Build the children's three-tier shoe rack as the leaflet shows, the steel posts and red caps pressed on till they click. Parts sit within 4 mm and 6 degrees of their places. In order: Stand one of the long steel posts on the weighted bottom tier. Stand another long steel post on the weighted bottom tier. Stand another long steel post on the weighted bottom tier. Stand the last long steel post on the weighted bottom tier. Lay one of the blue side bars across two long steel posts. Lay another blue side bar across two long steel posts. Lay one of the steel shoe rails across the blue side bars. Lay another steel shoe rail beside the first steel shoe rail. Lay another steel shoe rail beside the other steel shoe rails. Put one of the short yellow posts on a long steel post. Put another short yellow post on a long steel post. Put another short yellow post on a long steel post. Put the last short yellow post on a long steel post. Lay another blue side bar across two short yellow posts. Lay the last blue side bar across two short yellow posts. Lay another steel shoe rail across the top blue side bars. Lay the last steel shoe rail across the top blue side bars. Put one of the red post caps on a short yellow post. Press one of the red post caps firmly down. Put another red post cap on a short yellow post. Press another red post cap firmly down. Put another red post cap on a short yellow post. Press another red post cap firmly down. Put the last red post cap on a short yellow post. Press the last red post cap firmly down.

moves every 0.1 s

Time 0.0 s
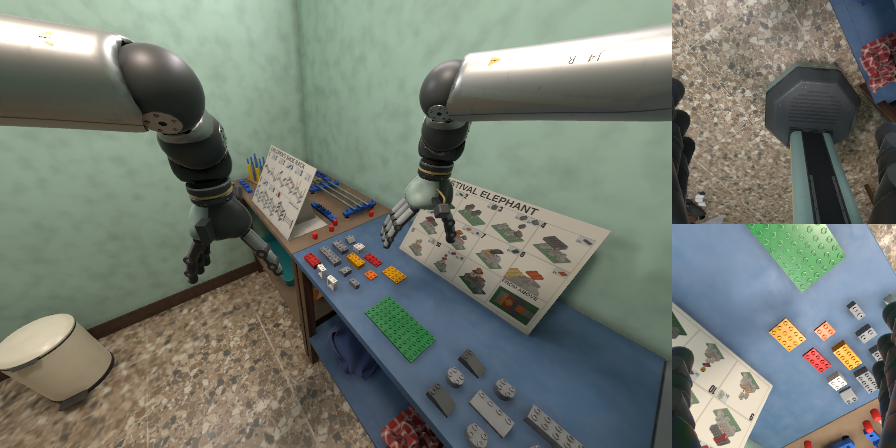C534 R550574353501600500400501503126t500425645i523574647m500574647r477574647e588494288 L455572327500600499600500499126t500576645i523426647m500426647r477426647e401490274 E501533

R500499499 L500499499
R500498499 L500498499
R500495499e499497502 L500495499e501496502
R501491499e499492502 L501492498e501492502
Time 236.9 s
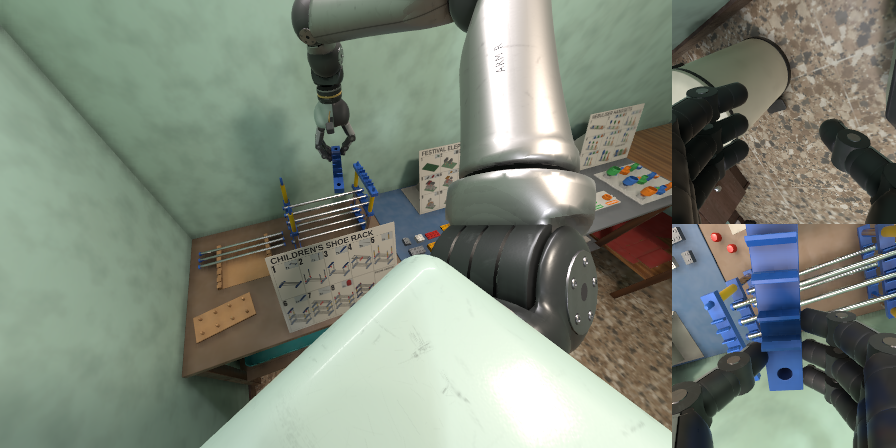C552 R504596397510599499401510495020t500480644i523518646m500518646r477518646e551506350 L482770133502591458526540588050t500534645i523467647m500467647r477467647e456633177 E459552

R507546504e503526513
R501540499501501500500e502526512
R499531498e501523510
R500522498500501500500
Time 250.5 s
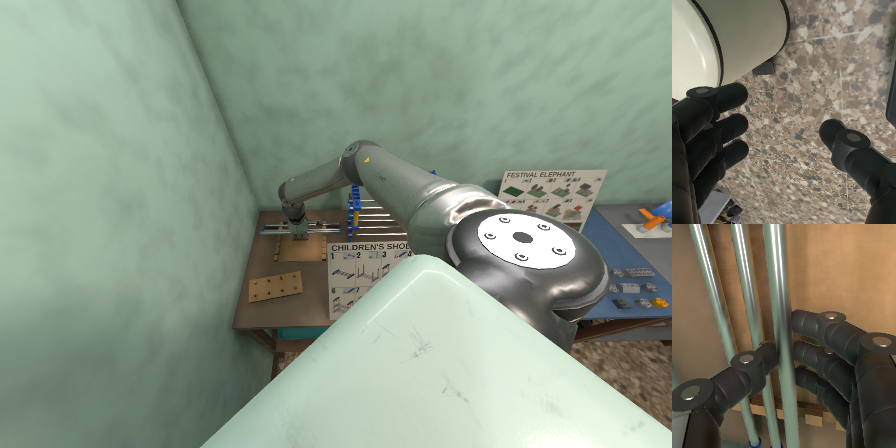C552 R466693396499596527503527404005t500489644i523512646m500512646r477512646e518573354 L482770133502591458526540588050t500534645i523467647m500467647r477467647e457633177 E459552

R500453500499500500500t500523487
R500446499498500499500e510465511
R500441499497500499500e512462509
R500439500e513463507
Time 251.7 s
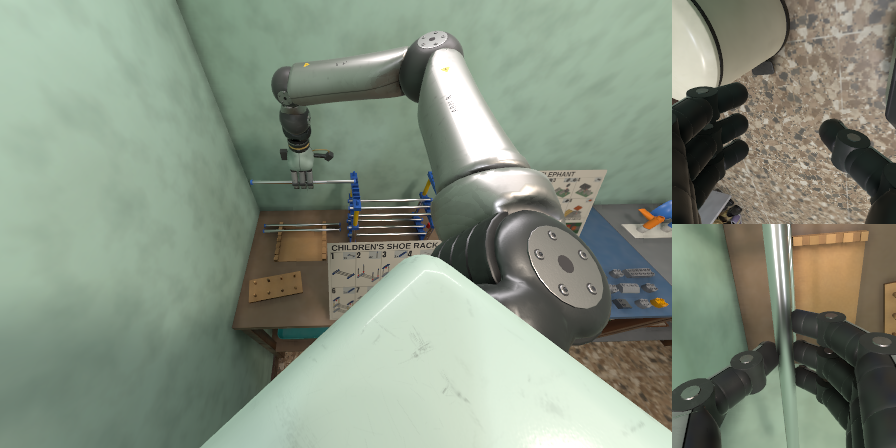C552 R480622397499599512503512401005t500489644i523512646m500512646r477512646e542531360 L482770133502591458526540588050t500534645i523467647m500467647r477467647e457633178 E459552

R558486506491500499500
R559496507490500500500
R559502507490500499500
R559504506490500499500
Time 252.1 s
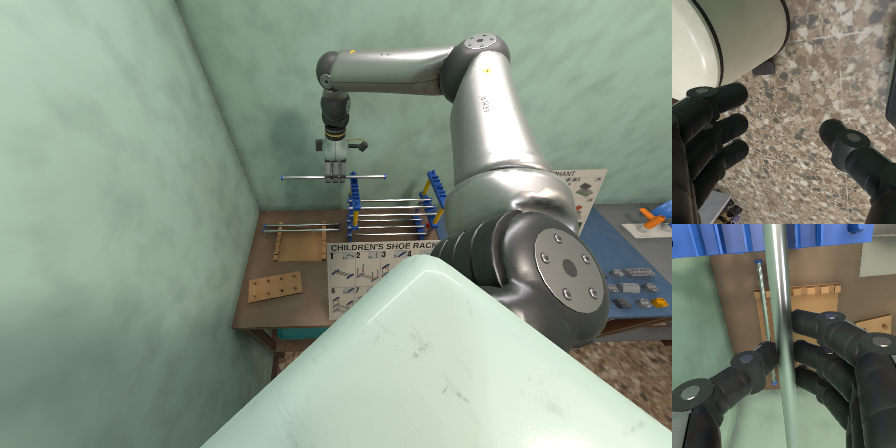C552 R506621400500600497503497400005t500489644i523512646m500512646r477512646e559531358 L482770133502591458526540588050t500534645i523467647m500467647r477467647e456633177 E459552

R558504505490500499500
R559504506491500499500
R559505506491500499500e515502496
R558505505492500499500e509498497
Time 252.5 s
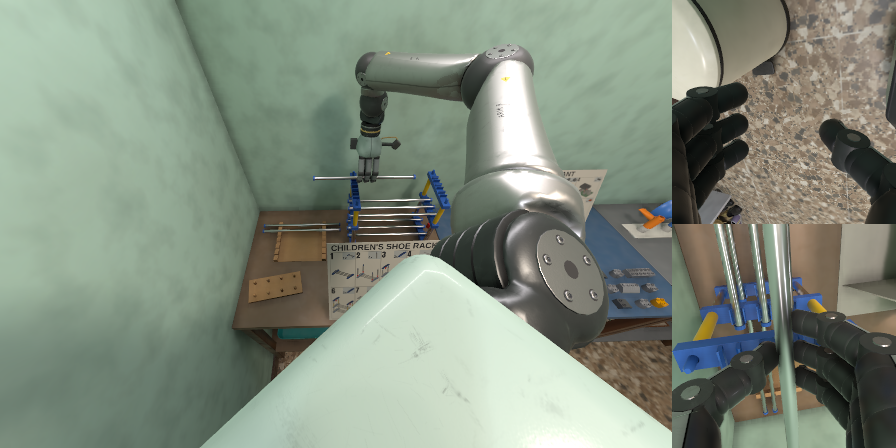C552 R529623402500599484503484401005t500489644i523512646m500512646r477512646e569534356 L482770133502591458526540588050t500534645i523467647m500467647r477467647e457633178 E459552

R555505505493500499500e505495497
R552505504494500499500e501498499
R544504504495500499500e499502500
R538505503497500499500e497504502
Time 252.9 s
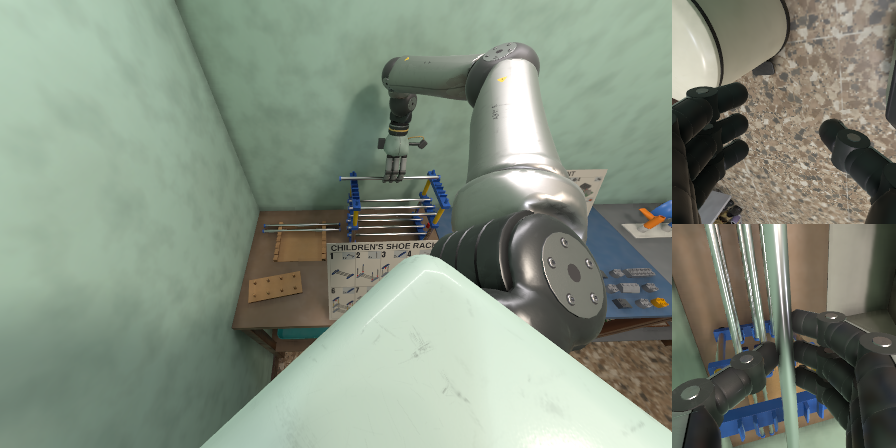C552 R553626405500597474503474403005t500489644i523512646m500512646r477512646e571533355 L481770133502591458526540588050t500534645i523467647m500467647r477467647e456633177 E459552

R528505501498500499500
R518505500499500500500
R508502499
hold
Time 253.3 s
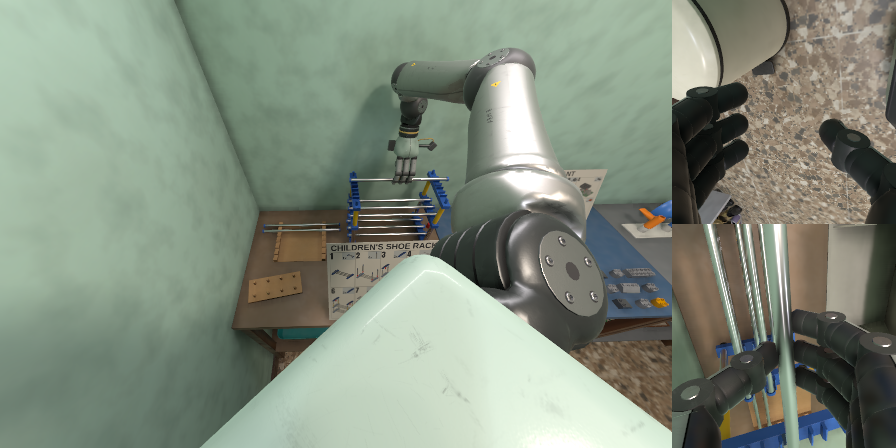C552 R560628405500596472503472404005t500489644i523512646m500512646r477512646e570535356 L481770133502591458526540588050t500534645i523467647m500467647r477467647e456633177 E459552

hold
hold
hold
R500499498
R499499497
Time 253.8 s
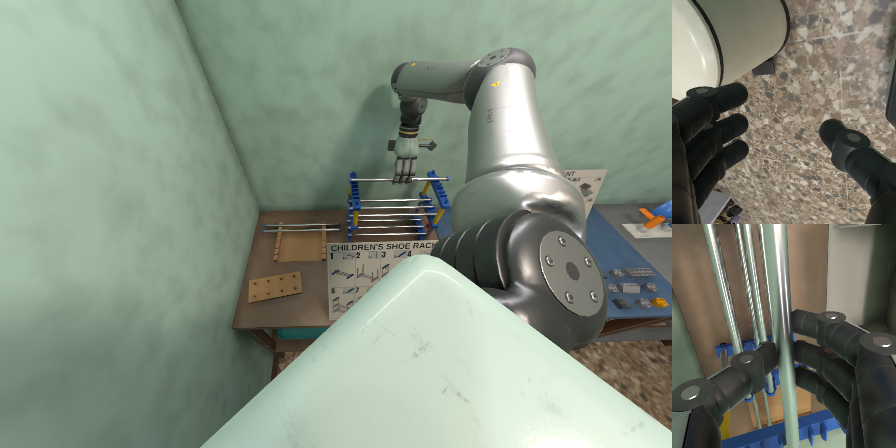C552 R560628405500596473503473404005t500489644i523512646m500512646r477512646e571535356 L481770133502591458526540588050t500534645i523467647m500467647r477467647e456633177 E459552

Rt500522488i500485493m500485493r500485493
hold
hold
R501502498
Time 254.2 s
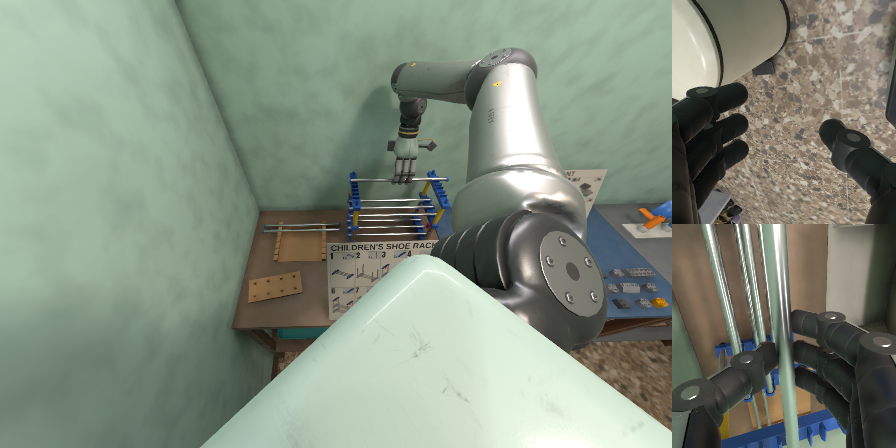C552 R560628405500596473503473404005t500489644i523511645m500511645r477511646e571535356 L481770133502591458526540588050t500534645i523467647m500467647r477467647e456633177 E459552

R502506498t500523487
R502508498
R500507499500500500500
R500506499
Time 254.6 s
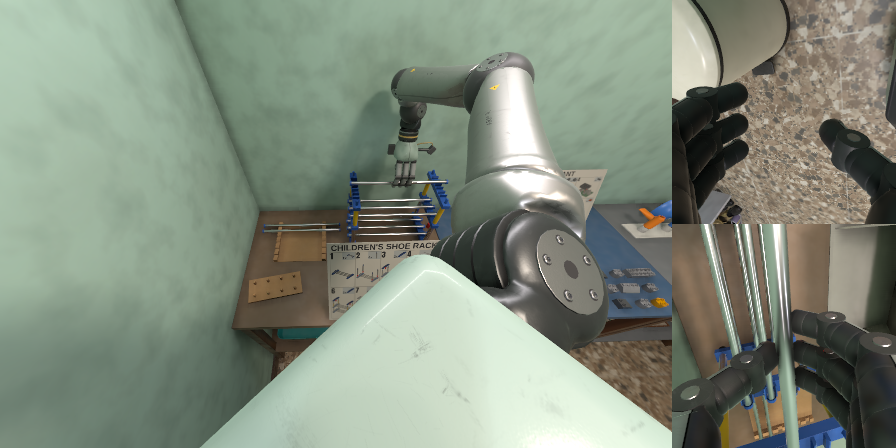C552 R560632405501596472503472404005t500489644i523511645m500511645r477511646e571537356 L481770133502591458526540588050t500534645i523467647m500467647r477467647e456633177 E459552

R500505498
R500505498
R500506498
R500506498
